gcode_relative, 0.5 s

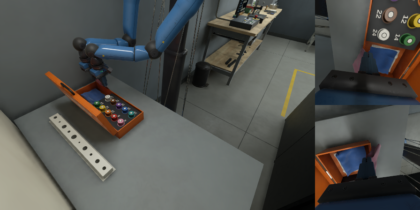R 418 -268 125, -10 4 -99, -99 0 10, 2. L 418 -160 124, -11 -2 -99, 99 0 -11, 2. Base. Camera 831 585 701, -58 -44 -69, -63 77 4

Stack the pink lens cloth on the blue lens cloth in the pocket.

T1 G91 G1 X36.3 Y-0.1 Z-10.5 A0.0 B-3.1 C0.0 S0.0
T2 G91 G1 X37.0 Y0.8 Z-10.0 A0.2 B-3.1 C-0.1 S0.0
